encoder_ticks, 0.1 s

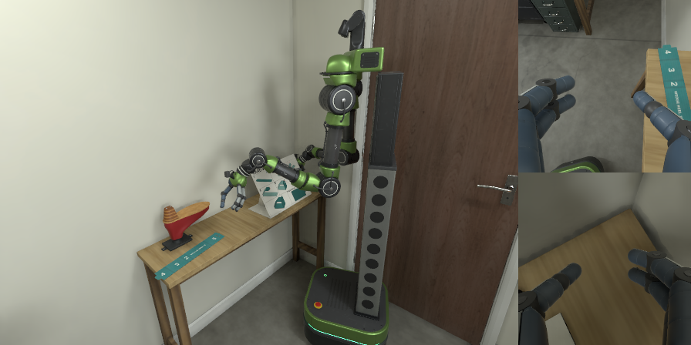R joints 42 -11 98 44 -60 69, 445 -469 80, 37 -41 -83, -73 -68 1, 51, tips 0 -34 145, 12 33 146, -12 33 146. L joints 29 -1 124 5 -76 114, 467 511 299, 11 66 -74, 93 -33 -16, 64, tips 0 41 146, 12 -40 146, -12 -40 147. Torso joints 733. Base. Camera -62 1404 830, 37 -86 -36, -93 -37 -6
2525,1926,3166,2549,1369,2834,51,0,-34,145,12,33,146,-12,33,146,2382,2038,3461,2100,1188,3340,64,0,41,146,12,-40,146,-12,-40,147,733,0,0,2048

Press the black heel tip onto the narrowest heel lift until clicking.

2517,1966,3108,2571,1250,2621,51,0,-34,145,12,33,147,-12,33,147,2382,2038,3462,2100,1188,3340,64,0,42,145,12,-40,146,-12,-41,147,733,0,0,2048
